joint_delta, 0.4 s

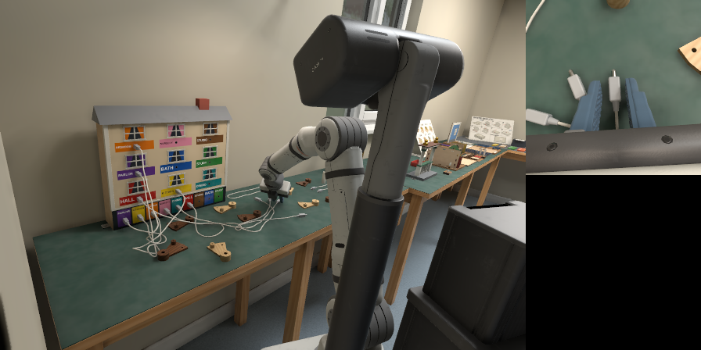R joints -6 19 106 -51 35 82, 663 -36 781, 51 -39 -76, -61 -79 -1, 24. Torso joints 194. Base. Camera -331 391 1246, 89 -32 -32, -31 -95 9

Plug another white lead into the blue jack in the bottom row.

R498504504483498517500 B500500500
